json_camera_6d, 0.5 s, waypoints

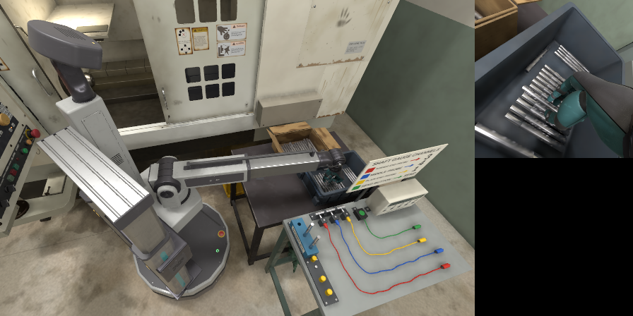R 497 122 1237, -31 67 67, 91 1 42, 16, tips 15 32 122, 23 63 123, 6 63 123, -8 32 78, -18 32 70. Base. Camera 1020, 3 -65 -76
{"arm": {"position": [0.497, 0.122, 1.237], "rotation": [-0.273, -0.741, 0.614, 0.910, 0.010, 0.415], "gripper": 0.016, "thumb": [0.015, 0.032, 0.122], "index": [0.023, 0.063, 0.123], "middle": [0.006, 0.063, 0.123], "ring": [-0.008, 0.032, 0.078], "little": [-0.018, 0.032, 0.070]}, "base": [0.000, 0.000, 0.000]}

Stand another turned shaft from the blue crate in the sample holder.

{"arm": {"position": [0.499, 0.135, 1.249], "rotation": [-0.273, -0.739, 0.616, 0.906, 0.018, 0.423], "gripper": 0.017, "thumb": [0.015, 0.032, 0.122], "index": [0.023, 0.064, 0.123], "middle": [0.006, 0.063, 0.123], "ring": [-0.008, 0.032, 0.078], "little": [-0.018, 0.032, 0.071]}, "base": [0.000, 0.000, 0.001]}
